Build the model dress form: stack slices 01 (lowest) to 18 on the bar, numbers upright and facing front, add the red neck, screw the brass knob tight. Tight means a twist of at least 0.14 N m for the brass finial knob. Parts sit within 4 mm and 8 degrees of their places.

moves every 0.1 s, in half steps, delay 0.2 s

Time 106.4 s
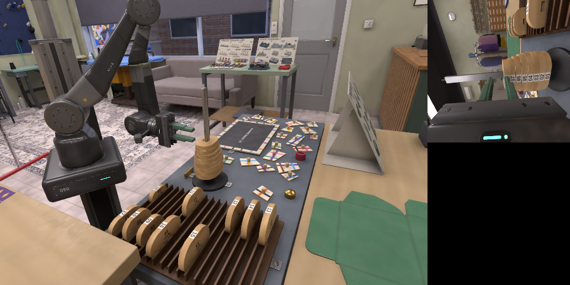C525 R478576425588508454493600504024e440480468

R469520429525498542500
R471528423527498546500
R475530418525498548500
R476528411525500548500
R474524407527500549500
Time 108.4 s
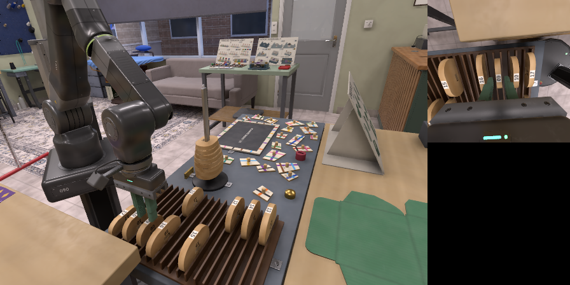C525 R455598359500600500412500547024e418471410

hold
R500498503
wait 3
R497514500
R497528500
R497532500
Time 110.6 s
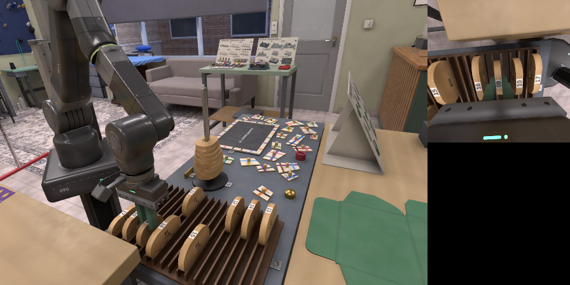C525 R455605359500600500412500547013e421475407

R499396502
R500386506498500496500
R513392522492498478500
R529408540484496460500
R537426552482496450500
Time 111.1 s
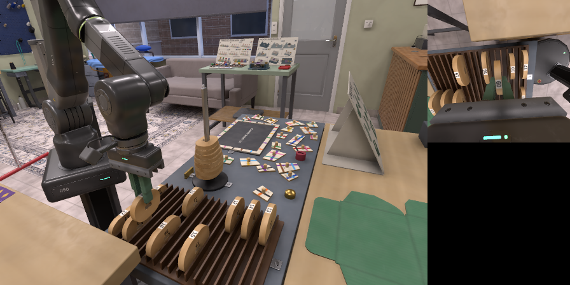C525 R456580361507600497412507546013e407463419

R542440556481498448500
R540444558481498448500
R539440562480498446500
R538432566480498446500
R538424566479498448500
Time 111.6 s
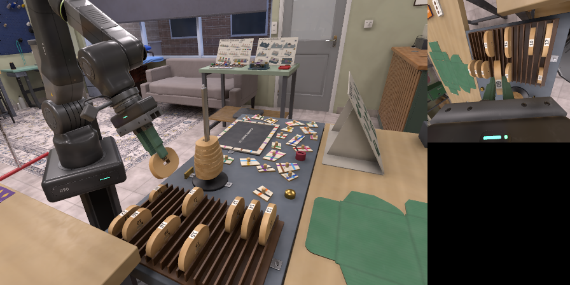C525 R467563376551584481425554539013e387454438

R538416569477498449500
R537412574476500448500
R536410578476502448500
R537410584476502448500
R538418595476506451500
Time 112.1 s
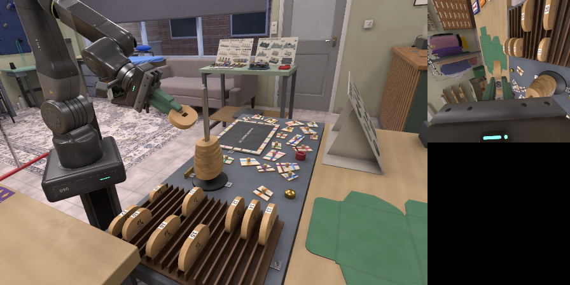C525 R476544392581550469456586524013e372452448

R537434602475508455500
R532462601476510464500
R528490594479510472500
R520518566486506483500
R511532536491502492500
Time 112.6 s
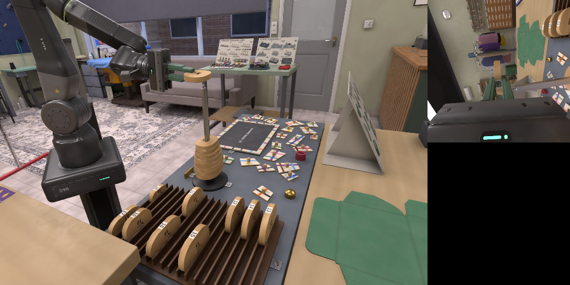C525 R484527417589508455494600505013e368452449

R504524514
R500510503
hold
hold
hold
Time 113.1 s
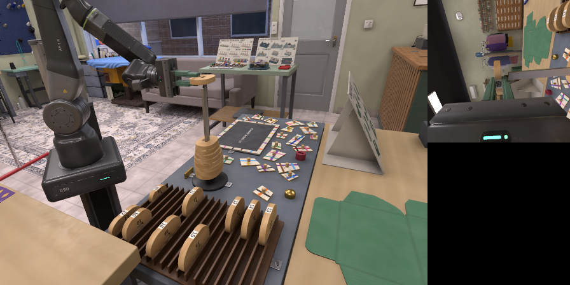C525 R486532424588500453500600500013e384453452

hold
hold
R500500497
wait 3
R498502499
R497506497
R497508497
R498510499
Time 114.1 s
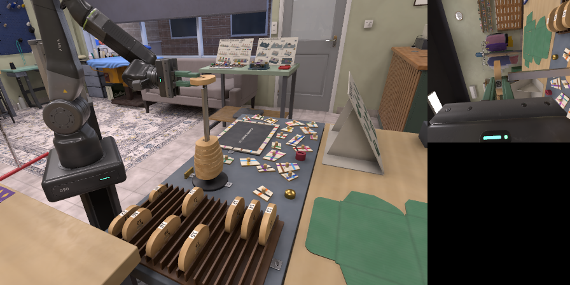C525 R486533424588500453500600500013e384453452

R500512500
R500512500
R498510499
R497510497
R498510499
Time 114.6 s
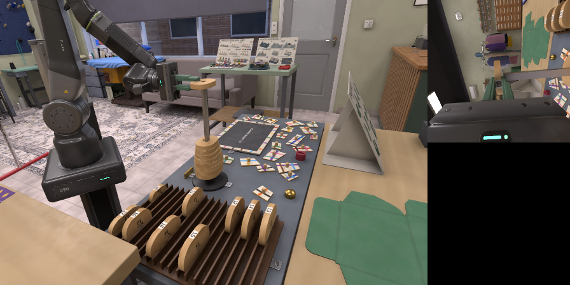C525 R487536424588500453500600500013e388454453

R498510499
R498508499
hold
hold
hold
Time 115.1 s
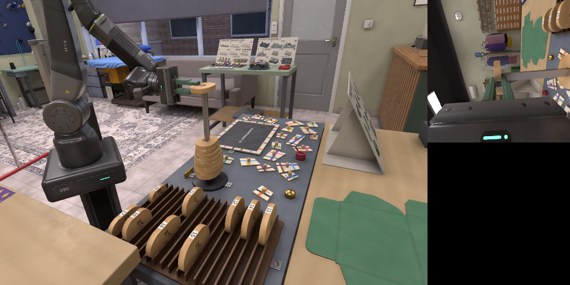C525 R486538424588500453500600500013e392454454

R498528499
R498560499
R500584500
R500592500
R498594499
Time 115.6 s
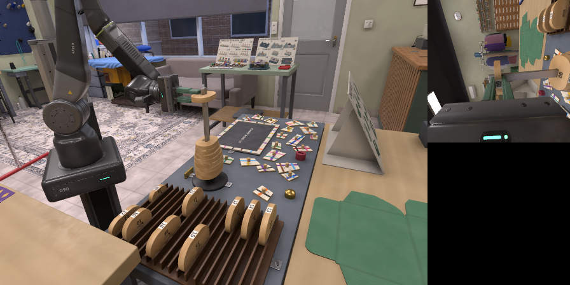C525 R486547424588500453500600500013e401457456

R498588499
R498572499
R498554499
R497530497
hold
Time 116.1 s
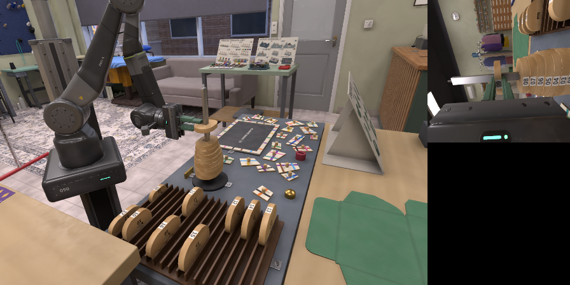C525 R486569424589500453500600500013e434475464

R498500499
hold
R498500499500500500511
hold
R498498499
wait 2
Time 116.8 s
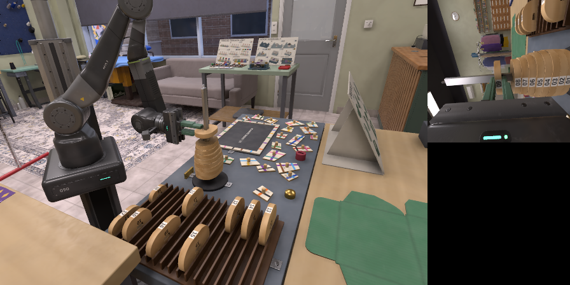C525 R486572424588500453500600500013e439479465

hold
hold
hold
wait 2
R494500500
R489502504
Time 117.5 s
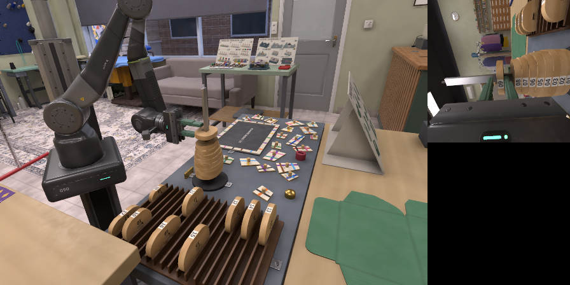C525 R486572424588500453500600500024e439479465

R488504505
R488504505
R489504504
R489504504
R488504505
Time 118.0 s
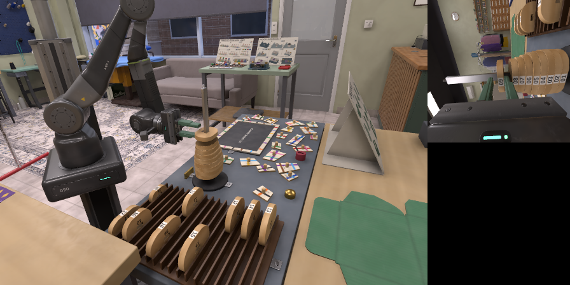C525 R484573425588500453500600500024e440480467

R486504507
R484502507
R481498504502500501500
R475496489505500510500
R468498470512500520500
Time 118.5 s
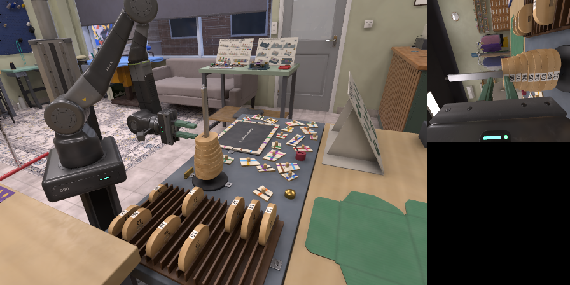C525 R481574427588500453500600500024e441482470

R463508451518500531500
R462520439523498538500
R463530429527498546500
R462536424527498549500
R460534417527500549500
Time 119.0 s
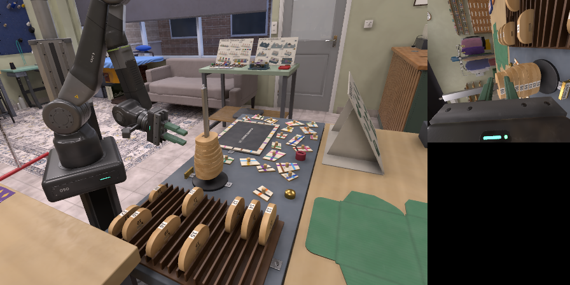C525 R472577414584534457470594517024e421465452

R460530411525500550500
R459522413527500549500
R459518421528498547500
R460518430525500545500
R459520434521502544500
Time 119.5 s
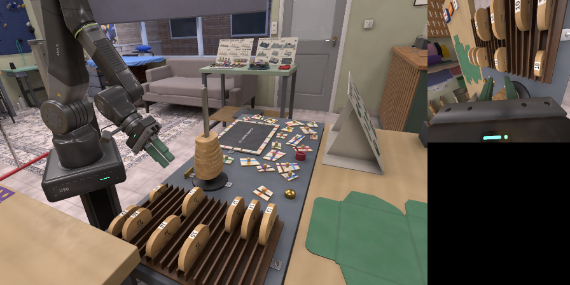C525 R463584393563572469437570534024e401457439

R458524433521502547500
R455524433524502549500
R456526437524500549500
R461530441522500545500
R467534446520500538500
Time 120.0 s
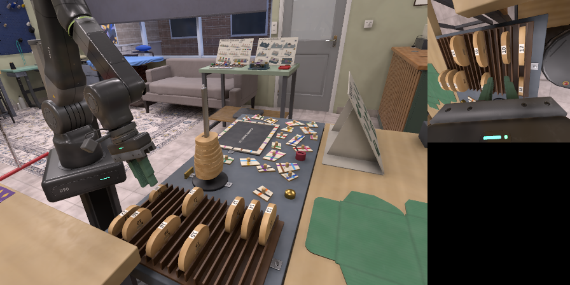C525 R452589375527595487416530545024e401458428

R475536458515500529500
R484530473509500518500
R491516489
hold
hold
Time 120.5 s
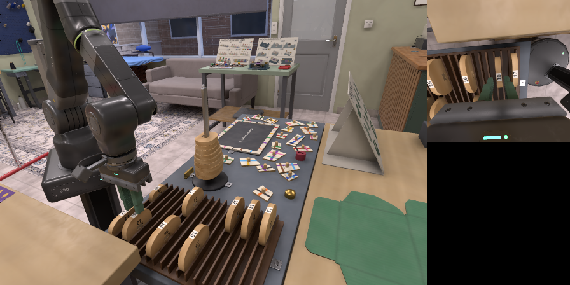C525 R446597363500600501412500547024e412467413

R499498502499500502500
hold
hold
R500514503
R500530503
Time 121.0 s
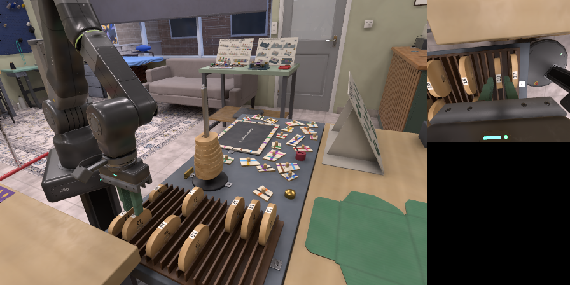C525 R445597364500600500412500547024e412467413

R500534503
R499526502
R499514502
hold
hold
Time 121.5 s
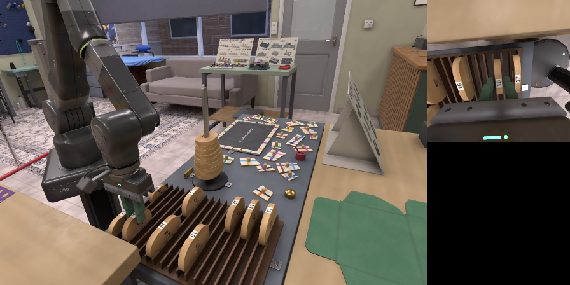C525 R446604364500600500412500547024e416471410

hold
hold
hold
R497498503
hold
hold
R499498502
hold
R499498502500500500476
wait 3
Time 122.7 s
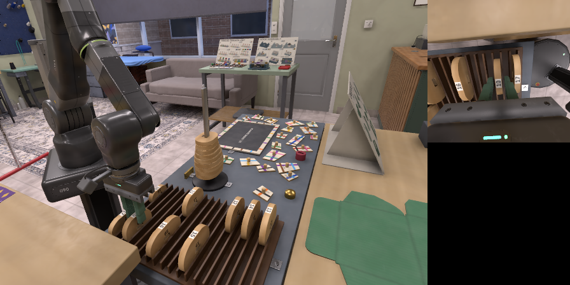C525 R446604364500600500412500547024e416471410

hold
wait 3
R499464502
R499426502
R499396502500500497500
R502388504498500493500
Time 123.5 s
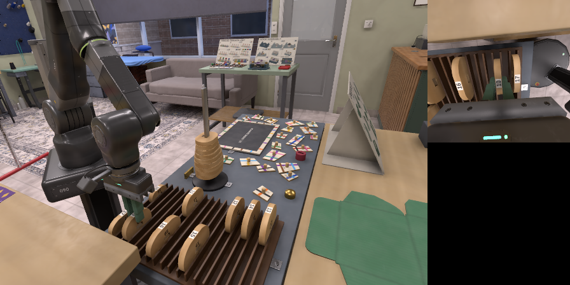C525 R446602364500600500412500547013e415469411

R517394520491498479500
R534408537485496461500
R546426547482498450500
R550440550481498448500
R551444554480498446500
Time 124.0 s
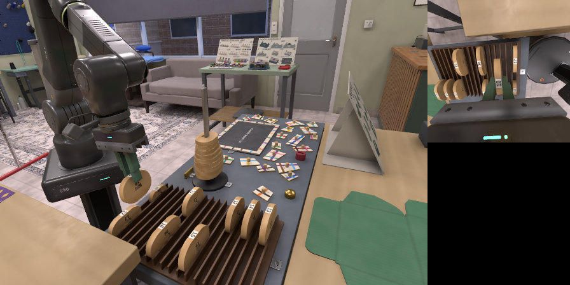C525 R451573369520598492413521544013e392456432

R550440555480498446500
R549434557480498446500
R547426559479498448500
R546418563479498448500
R547414568477498447500
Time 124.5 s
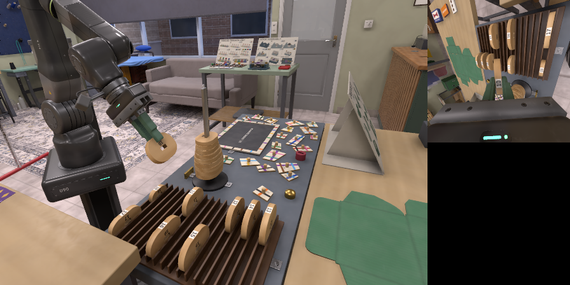C525 R464556384563574477434567535013e374452447

R546412573476500448500
R546412578476504448500
R550418590475506450500
R549434597475510455500
R545464598477510462500
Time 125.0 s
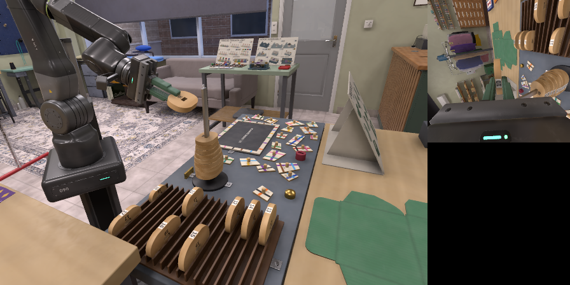C525 R475536400587536465469593519013e362452451

R536494591479510472500
R524518565485506484500
R513532534491502492500
R504526511
R500510503
